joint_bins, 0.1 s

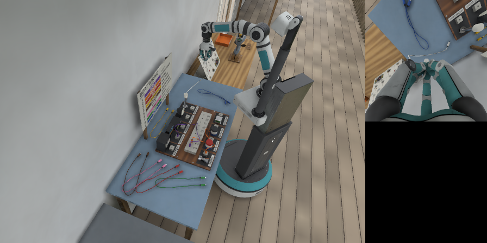R joints -21 25 85 3 77 -20, 568 212 1150, -13 1 -99, 76 64 -10, 0, tips 0 -7 144, 7 -2 144, 5 6 144, -3 8 144, -8 -3 145. Torso joints 734. Base. Camera -698 1191 2196, 55 -35 -76, -49 -87 4

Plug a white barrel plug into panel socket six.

131 113 134 129 128 128 59 128 128 128 128 128 128 128 128 128 128 128 128 128 128 128 128 128 128 128
